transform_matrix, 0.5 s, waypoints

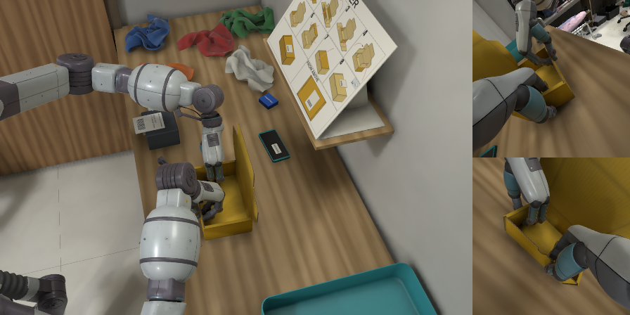R 644 50 44, -22 -4 -98, 96 17 -22, 0, tips 25 48 153, 29 66 153, 6 61 152. L 713 208 22, 0 -1 -100, 3 100 -1, 6, tips 21 -51 152, 30 -76 153, 6 -78 153. Base. Camera 549 -699 1239, 16 61 -78, 96 -26 0
right matrix: -0.176 0.960 -0.216 0.644 0.984 0.173 -0.037 0.050 0.002 -0.219 -0.976 0.044; gripper: 0.000; thumb: 0.025 0.048 0.153; index: 0.029 0.066 0.153; middle: 0.006 0.061 0.152
left matrix: -0.999 0.034 0.001 0.713 0.034 0.999 -0.010 0.208 -0.001 -0.010 -1.000 0.022; gripper: 0.006; thumb: 0.021 -0.051 0.152; index: 0.030 -0.076 0.153; middle: 0.006 -0.078 0.153
base: 0.000 0.000 0.000

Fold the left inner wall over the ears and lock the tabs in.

right matrix: -0.224 0.950 -0.219 0.655 0.974 0.219 -0.047 0.093 0.003 -0.224 -0.975 0.042; thumb: 0.026 0.080 0.138; index: 0.029 0.049 0.145; middle: 0.007 0.055 0.149
left matrix: -1.000 -0.016 0.003 0.715 -0.016 1.000 -0.003 0.253 -0.003 -0.003 -1.000 0.020; gripper: 0.000; thumb: 0.022 -0.057 0.149; index: 0.030 -0.072 0.152; middle: 0.006 -0.077 0.153
base: 0.000 0.000 -0.001
